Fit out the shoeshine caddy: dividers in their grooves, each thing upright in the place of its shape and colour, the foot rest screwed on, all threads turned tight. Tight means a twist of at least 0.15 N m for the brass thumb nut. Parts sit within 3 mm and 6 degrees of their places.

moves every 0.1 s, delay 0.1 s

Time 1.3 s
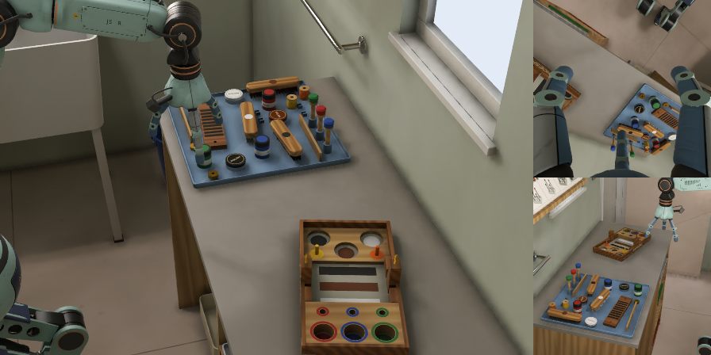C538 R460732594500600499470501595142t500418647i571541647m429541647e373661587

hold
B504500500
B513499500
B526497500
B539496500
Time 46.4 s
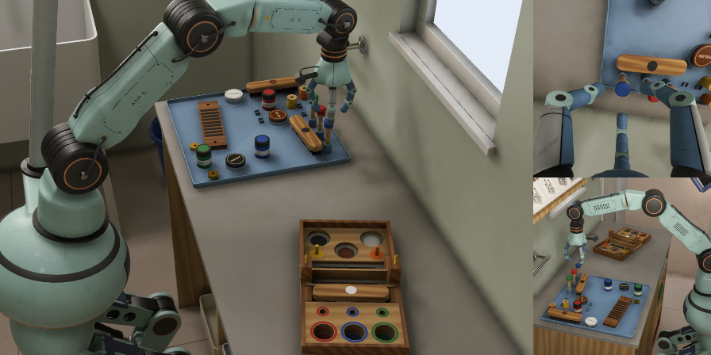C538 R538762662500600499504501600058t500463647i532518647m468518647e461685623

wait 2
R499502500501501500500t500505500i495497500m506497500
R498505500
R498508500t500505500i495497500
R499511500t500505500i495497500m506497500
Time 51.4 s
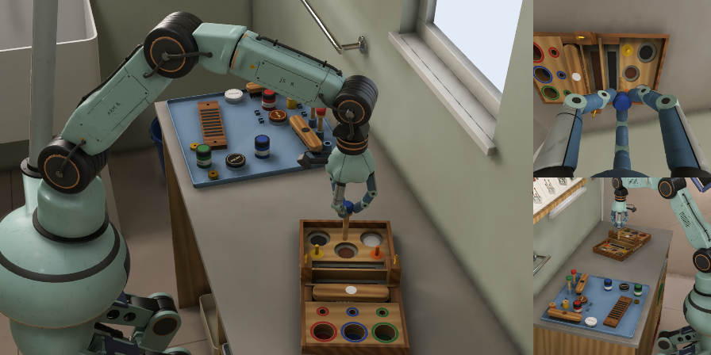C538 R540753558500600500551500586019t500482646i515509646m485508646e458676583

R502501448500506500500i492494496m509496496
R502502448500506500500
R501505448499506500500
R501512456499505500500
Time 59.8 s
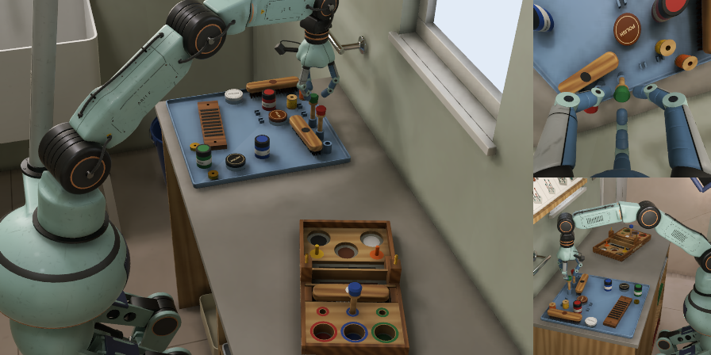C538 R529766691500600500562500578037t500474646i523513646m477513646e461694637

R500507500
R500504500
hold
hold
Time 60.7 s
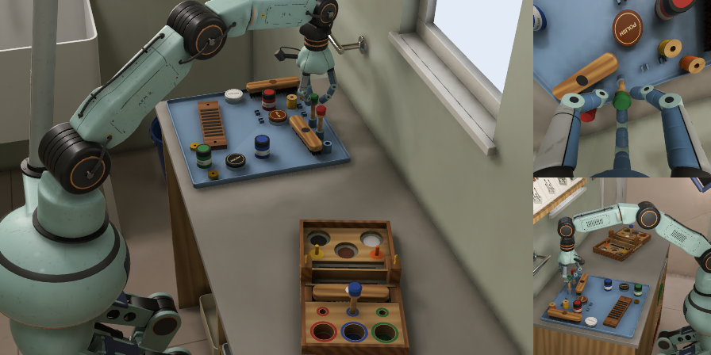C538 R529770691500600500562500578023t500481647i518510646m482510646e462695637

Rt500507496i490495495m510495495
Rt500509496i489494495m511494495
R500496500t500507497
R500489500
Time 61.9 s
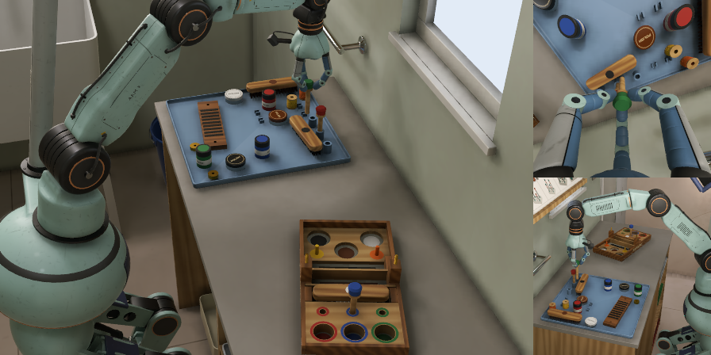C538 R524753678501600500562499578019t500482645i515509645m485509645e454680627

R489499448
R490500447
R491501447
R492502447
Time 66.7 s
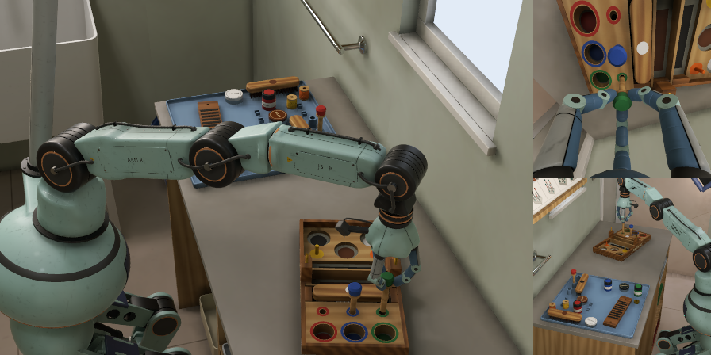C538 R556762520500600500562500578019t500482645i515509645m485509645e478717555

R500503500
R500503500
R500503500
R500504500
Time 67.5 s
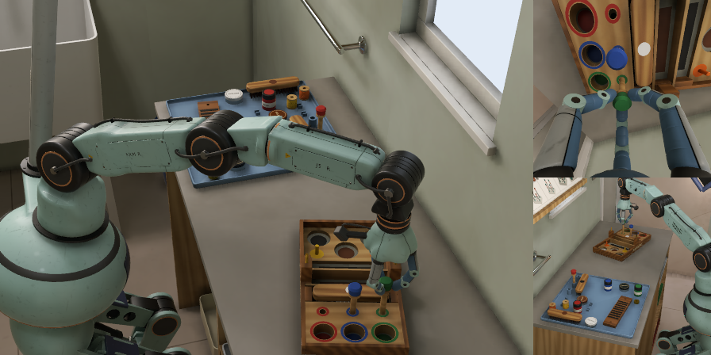C538 R556766519501600500562500578019t500482645i515509645m485509645e477712557

R500505500
R500505500
R500505500
R500506500
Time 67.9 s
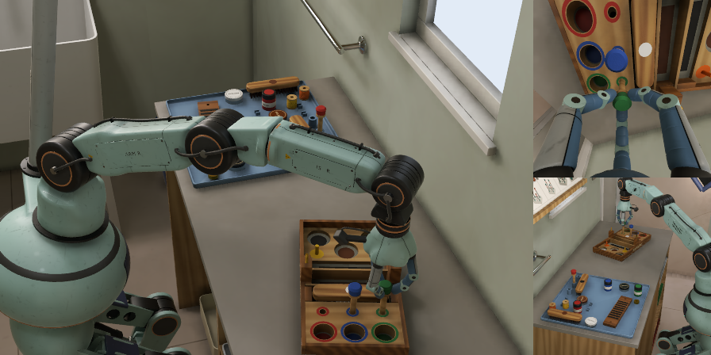C538 R556768519501600500562500578019t500482645i515509645m485509645e477711557

R500506500
R500504500
hold
Rt500506498m510496496
hold
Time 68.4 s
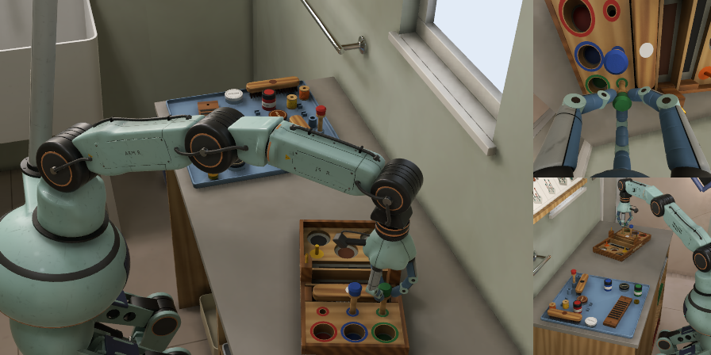C538 R556770520501600500562500579019t500482645i515509645m485509645e477711557

hold
R500501500t500503499i495498498m505498498
Rt500500499i499500500m500499500
R500500500t500498500i502501500m498501500
R500498500t500496500i503502500m496502500
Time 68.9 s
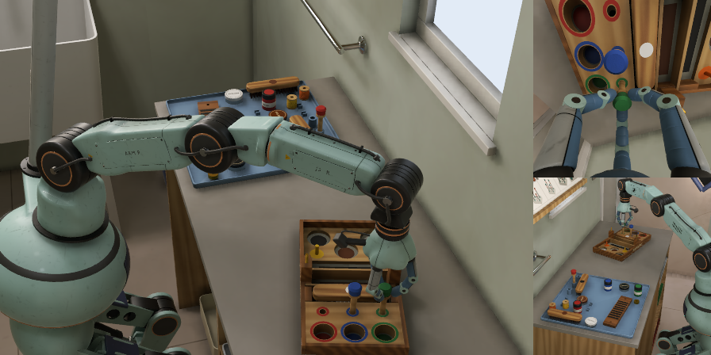C538 R556770520501600500562500579020t500482646i516509645m484509646e477711557

R500491500t500489500i510506500m491506500
R500483501t500479501i519511501m482511501
R498475510i516509501
R496471522500502500500
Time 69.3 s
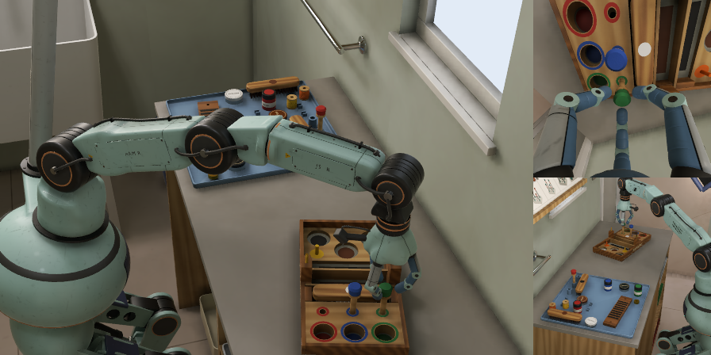C538 R556766520501600500562500578042t500470646i525514646m475514646e477711557

R493478537500503500500t500496500i504503500
R490489548500504500500
R489496553500504500500i501501500
R489499553500504500500
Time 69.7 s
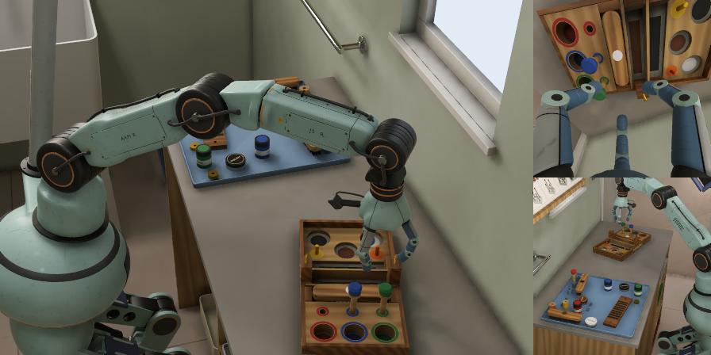C538 R553757534501600500565500576066t500459647i535520646m465520647e471694568

R490501552500505501500
R490501553501505501500
R490501552501505500500
R490501552500505500500
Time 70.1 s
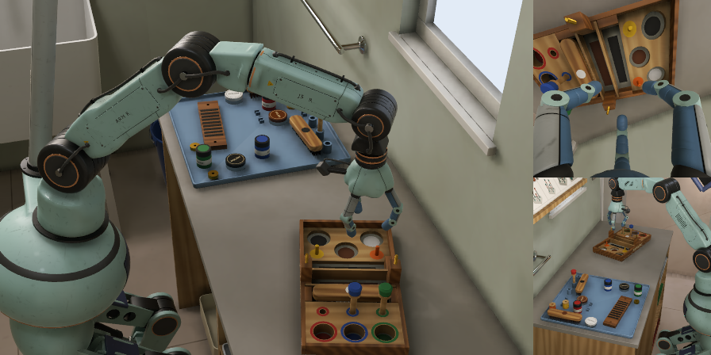C538 R548757558501600499570500571066t500459647i535521646m465520647e464682581

R490501552500505501500
R490501553501505501500
R490501552501506500500
R489501552501506500500
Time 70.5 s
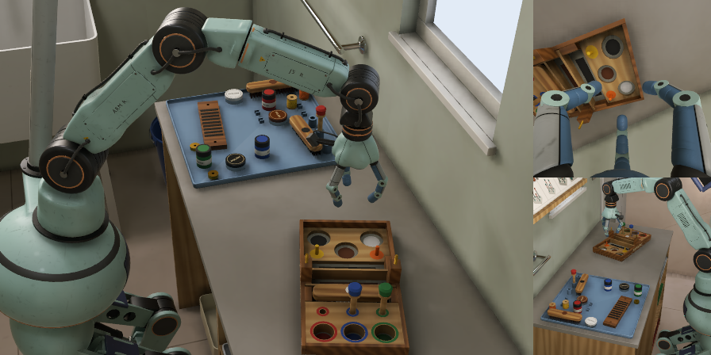C538 R544758581501600499576500565066t500459647i535521646m465520647e459675591

R489501553501506500500
R490501553501505501500
R491501551500505501500
R491501552500506500500
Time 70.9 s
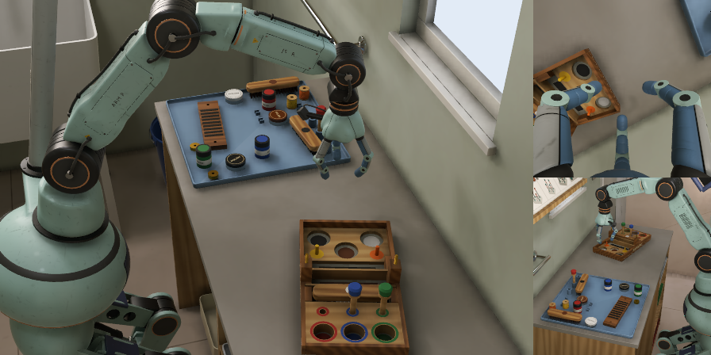C538 R539758604501600499581500558066t500459647i535521646m465520647e455672599

R490501553501506500500
R490501552501505500500
R490501551501505500500
R490501552501505500500
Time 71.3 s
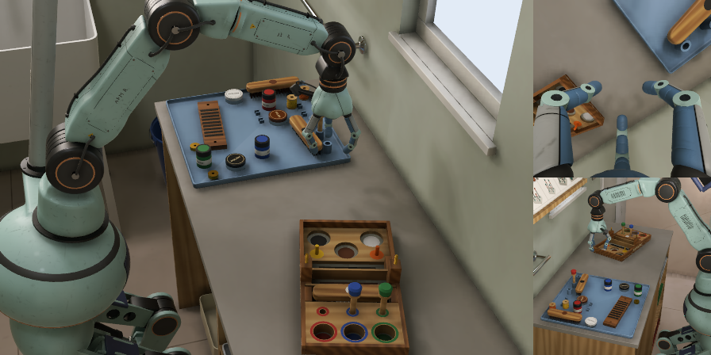C538 R535758627501600499586500551066t500459647i535521646m465520647e453672607

R490501553501505501500
R490501552501504501500
R491502552501504500500
R491505552500504500500
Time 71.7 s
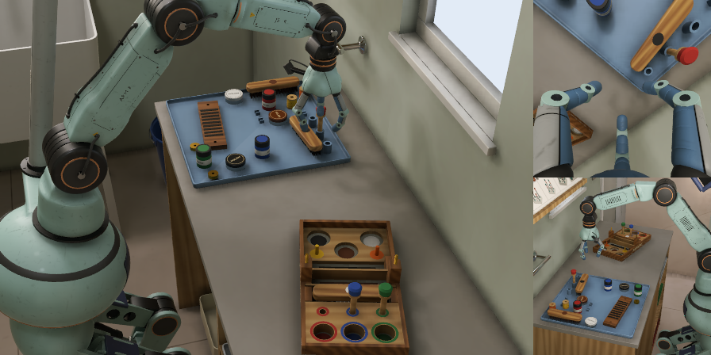C538 R530759650500600499589500545066t500459647i535521646m465520647e453674615

R491512549500504500500
R492520543501503500500
R495529526501502500500
R498535510
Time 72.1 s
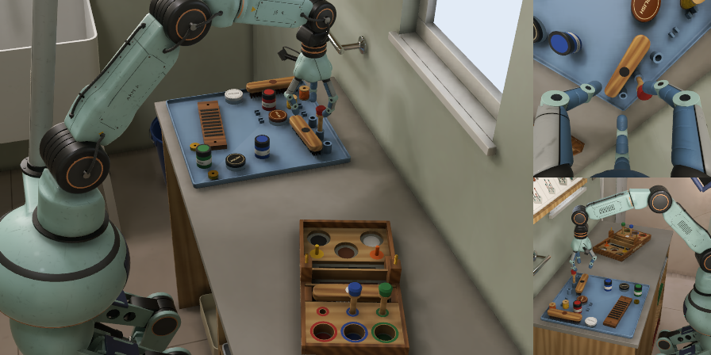C538 R526764672501600499592500539066t500459647i535521646m465520647e455680625

R499528501
R500517500
R500508500
R500504500
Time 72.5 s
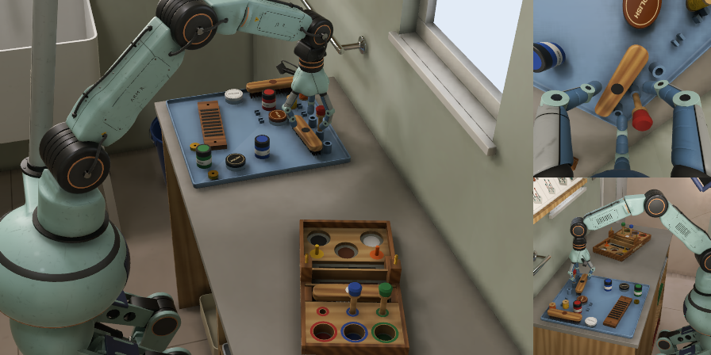C538 R526775674501600499592500539066t500459647i535521646m465520647e458684628

hold
hold
hold
R500505499
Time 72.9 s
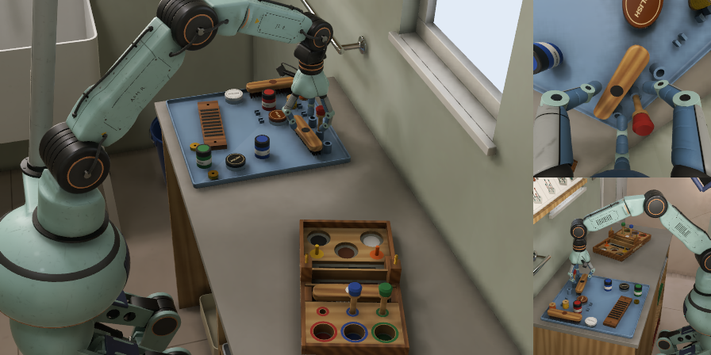C538 R526777674501600500592500539066t500459647i535521646m465520647e458684628

R500510499
R500512499
R500511500
R500509500501500500500
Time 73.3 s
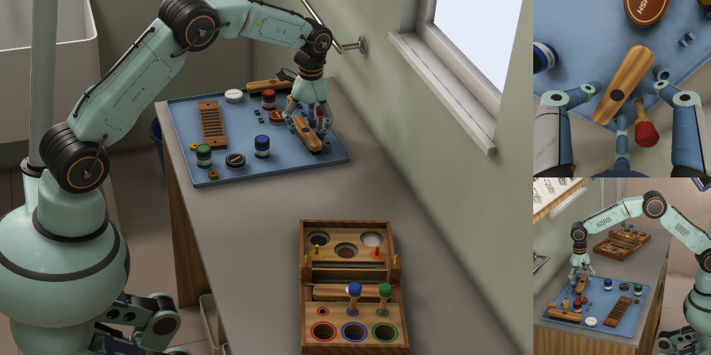C538 R526781674501600500592500539066t500459647i535521646m465520647e459685628

R500506500
hold
R500501500
hold
hold
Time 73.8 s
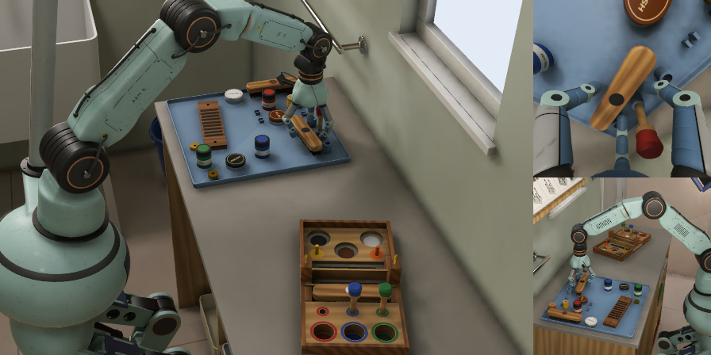C538 R526783674500600500592499539066t500459647i535521646m465520647e459686628

Rt500506500i495497500m505497500
Rt500512500i490494500m510494500
Rt500512500i490494500m510494500
Rt500511500i490494500m510494500
Rt500501499i499499499m502499499
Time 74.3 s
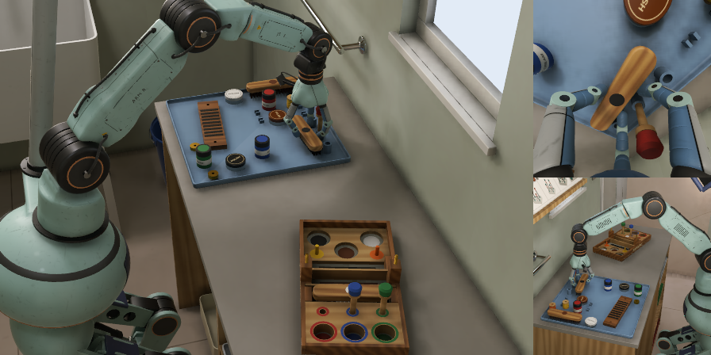C538 R526783674500600500592499539047t500468647i527516647m473516647e459686628

Rt500505497i496496497m504496497
R500499500t500508496i494494496m507494496
R500492500m506494497
R500483500t500511497i494494498m506493498
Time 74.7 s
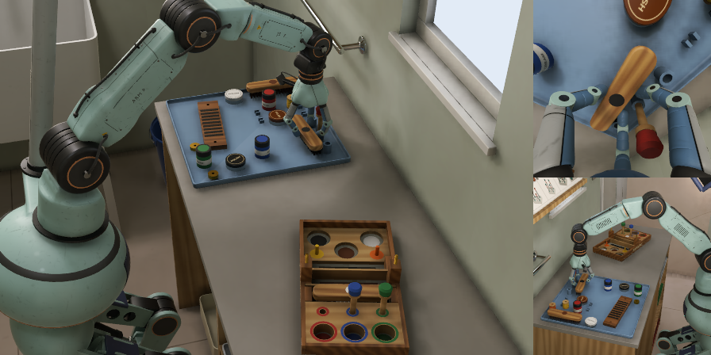C538 R526782674500600500592500539043t500469646i524515645m477515645e459686628

R500470500m504493498
R501460498t500510497i496493499
R502460486500497500500i497493499m504493498
R504465472500493500500
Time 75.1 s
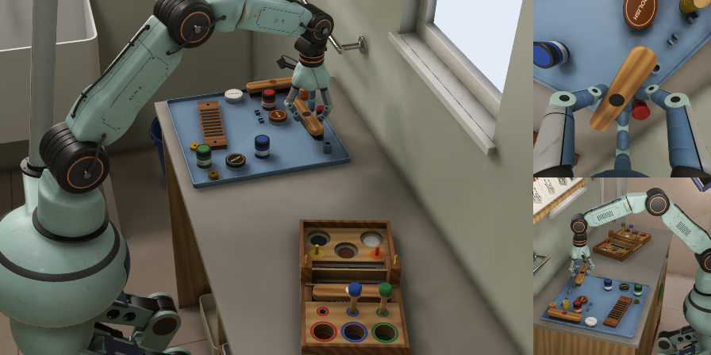C538 R526768673501600501592499539041t500469646i523515645m477515645e457682626

R505478459499490500500i497492498m503492498
R506491452499488500500
R507499449500487500500
R507501447500486501500
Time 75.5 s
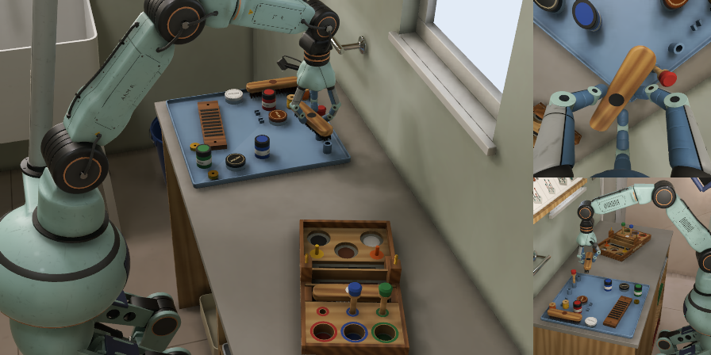C538 R529761655501600500585499553041t500468646i523515645m477514645e453675618

R507502447499485500500i498493498m502492498
R507502448499485500500
R507502448499484500500
R507502448499483500500
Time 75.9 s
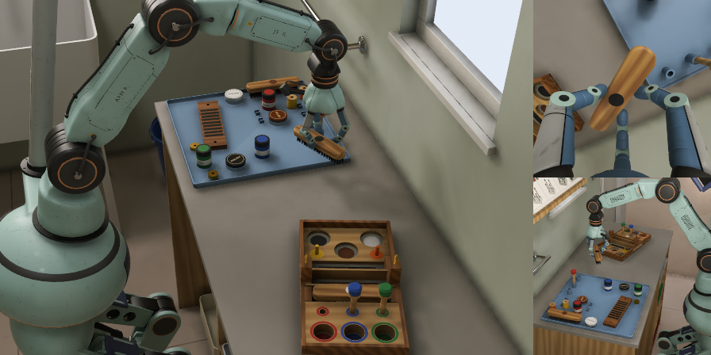C538 R532762631500600501570499571041t500468646i523514645m477514645e452672609

R507501448499483500500i499492499m501492499
R507501449499484500500
R507502448499484500500
R507502448499483500500
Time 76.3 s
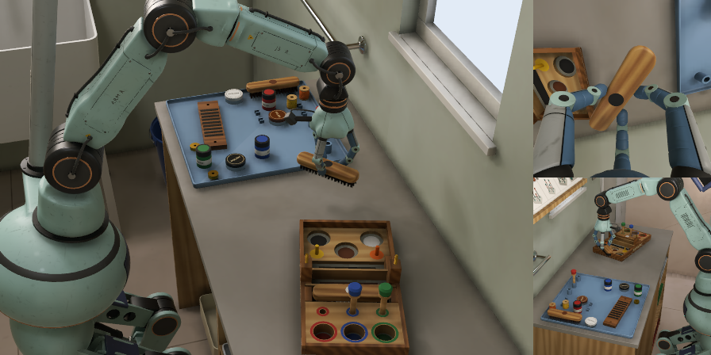C538 R535762608500600500550500587042t500468646i523514646m477514646e453671602

R507502448500483500500
R507502448500484500500
R507502448499485499500
R507502448499486499500
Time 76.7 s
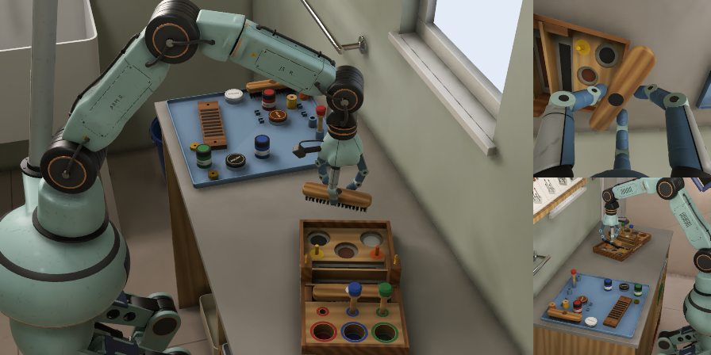C538 R538763585500600501527499596041t500468646i523514646m477513646e455673594

R508504448499487500500
R508508450499488500500
R506515458499490500500
R503519468499492500500
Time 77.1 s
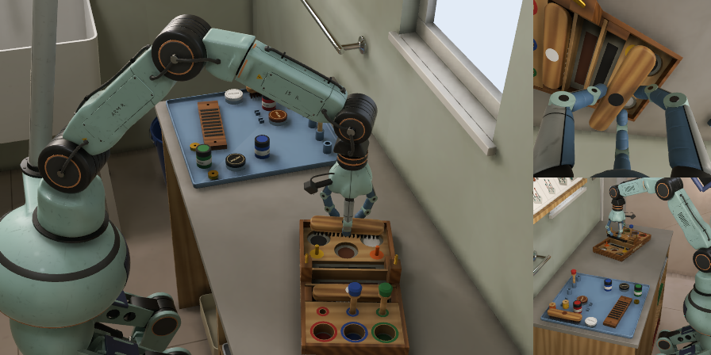C538 R541766563500600500508500600041t500468646i523514646m477513646e460677585

R502518482499495499500
R501514494
R500508500
R500503501500500500500
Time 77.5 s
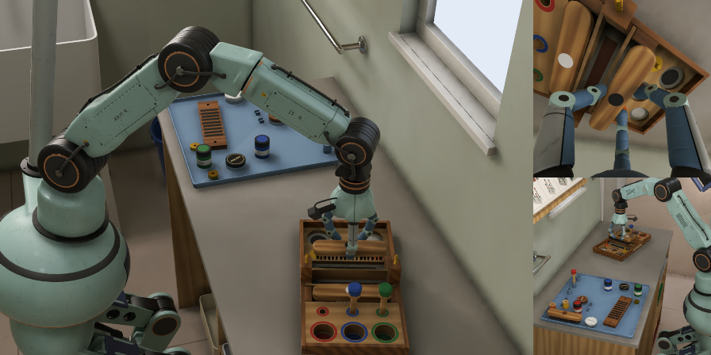C538 R542773556500600500502500600041t500468646i523514646m477513646e464681581

hold
hold
hold
R500500500499499500500
R500502501499499501500
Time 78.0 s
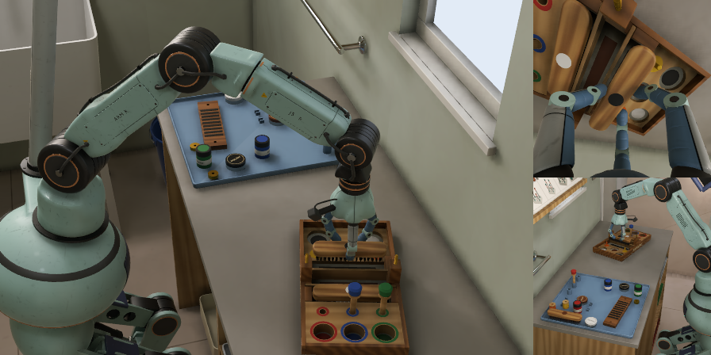C538 R542774556500600500501500600041t500468646i523514646m477513646e464681581

R500503501499499501500
R500503501
R500503500
R500503500
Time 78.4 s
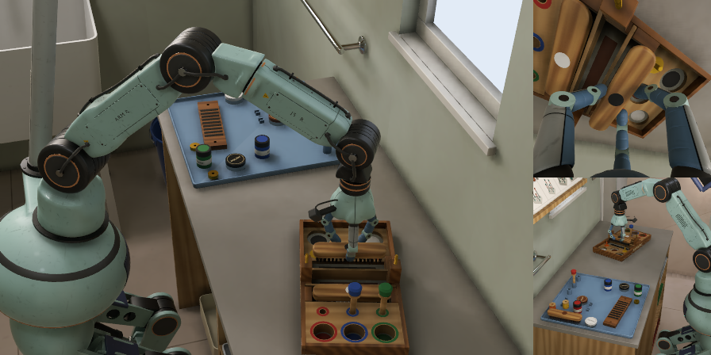C538 R542775557499600498500502600041t500468646i523514646m477513646e464682581

R500504500
R499505500
R499505500
R500505500
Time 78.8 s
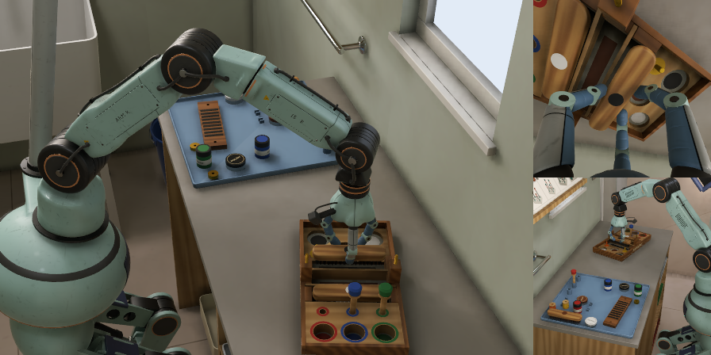C538 R542777557499600498500502600041t500468646i523514646m477513646e465682581

R500505500
R500505500
R500505500
R500505500
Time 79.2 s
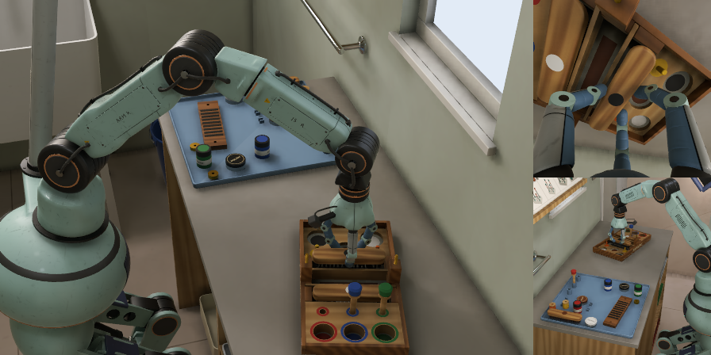C538 R542779557499600498500502600041t500468646i523514646m477513646e465683581

R500505500
R500505500
R500503500
R500500500
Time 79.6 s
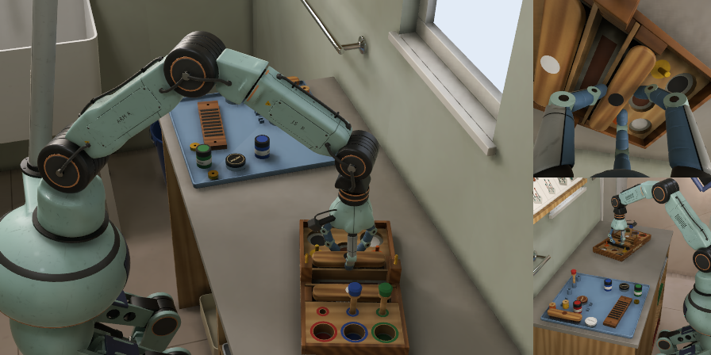C538 R542781557499600498500502600041t500468646i523514646m477513646e466683581

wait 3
Rt500512496i500493498
hold
Rt500509497i499496499m502495499
Rt500504499i500498500m500498500
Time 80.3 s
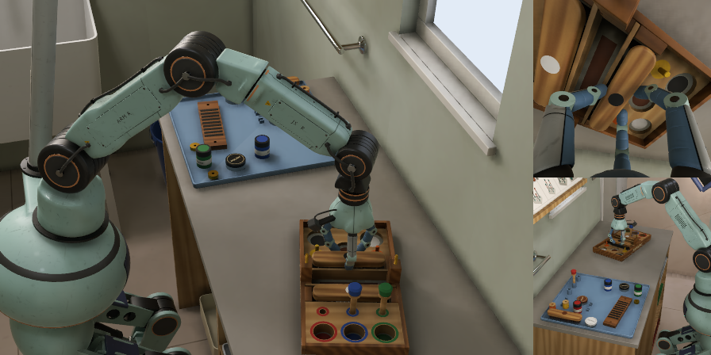C538 R542781557499600498500502600042t500468646i523514645m477513646e466683581

Rt500499500i501500500m499500500
Rt500497500i503501500m497501500
Rt500495500i504502500m495502500
hold
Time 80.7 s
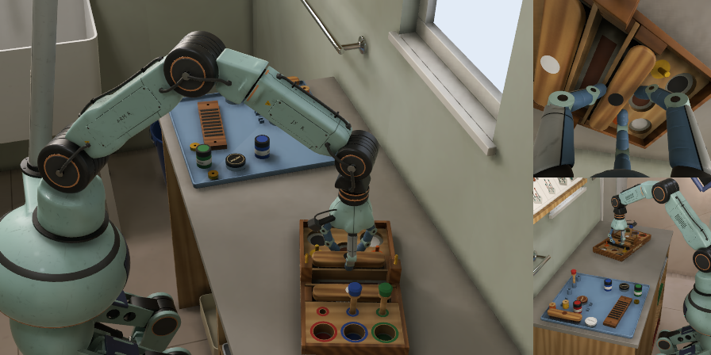C538 R542781557499600498500502600045t500466647i524515645m476515646e466683581

Rt500498500i504502500m496502500
Rt500501500i504502501m497502500
R500499500m497502500
R499491501i503501501
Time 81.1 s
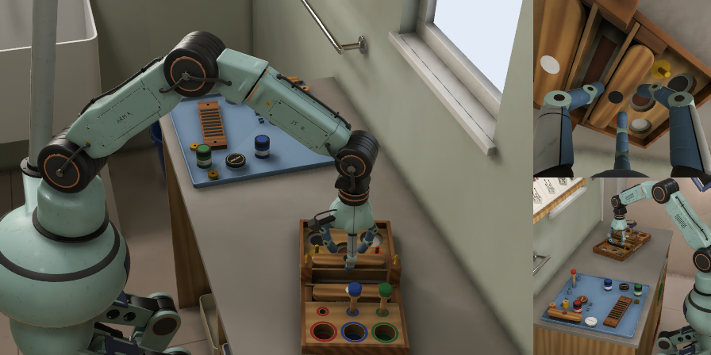C538 R542781557499600498500502600054t500462647i529517646m471517646e466683581

R499481503
R496474516500499500500
R493472532
R490479544500498501500m499500501
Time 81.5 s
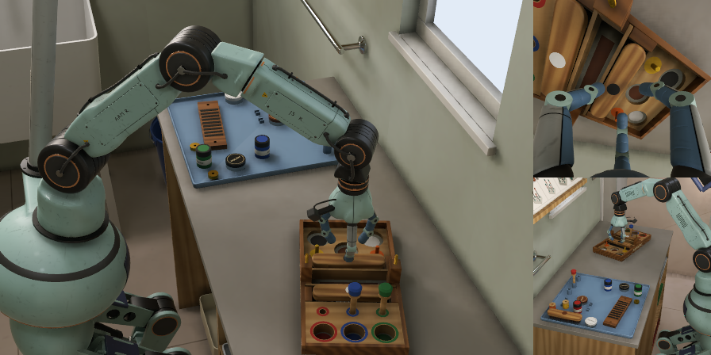C538 R541774559500600498499502600056t500463647i531518647m469518646e463680583

R489488550
R489495552501498500500
R488498552501498500500
R488499552501498500500
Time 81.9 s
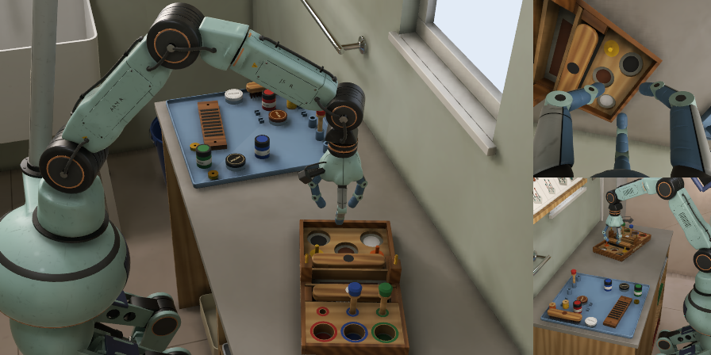C538 R537768581500600498497502600057t500463647i531518647m468518647e456673592

R488499553501497500500
R488499553
R489498552500498501500
R488499553500497501500
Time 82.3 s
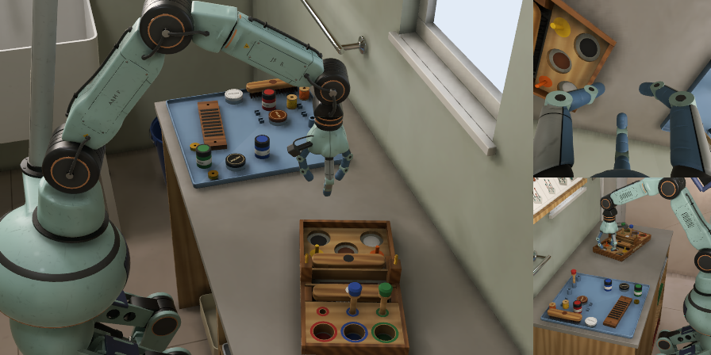C538 R531767604500600499494501600057t500463647i531518647m468518647e451670600

R488499552501497500500
R489499551501497500500
R489499552501497500500
R489499553501497500500
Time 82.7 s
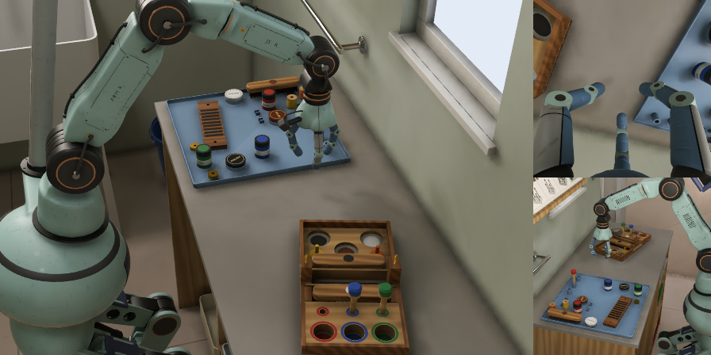C538 R526766627500600498489502599057t500463647i531518647m468518647e449669607

R488499553501497500500
R488499552501498500500
R489499552501498500500
R489500552501497500500
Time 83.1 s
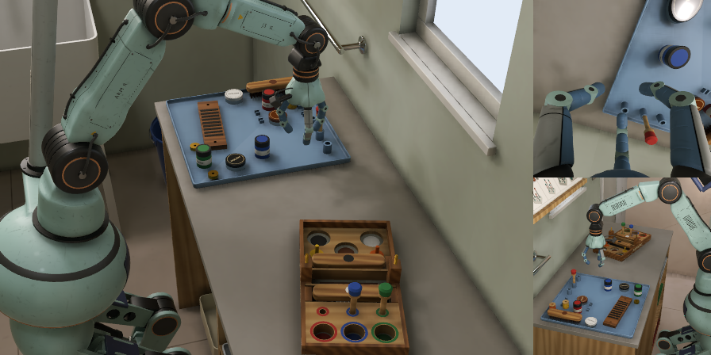C538 R521766650500600499485501599057t500463647i531518647m468518647e448671615

R488499552501497500500
R488499552501497500500
R489499553501497500500
R489499552501497500500
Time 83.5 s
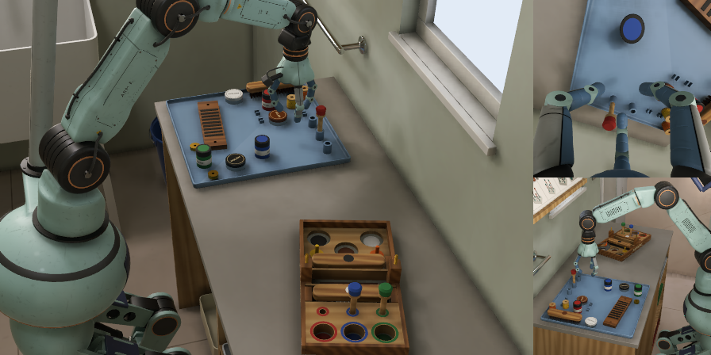C538 R516765674501600499481501598057t500464647i531518647m468518647e449675624

R489499552
R489500552501498500500
R489500553501497500500
R489500553501497500500
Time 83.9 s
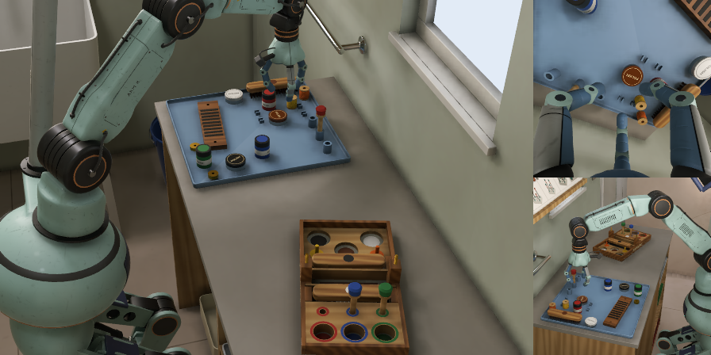C538 R511765697501600499478501597057t500464647i531518647m468518647e451683636

R489500553501498500500
R489504553501498500500
R489509552500498500500
R491517542500498500500
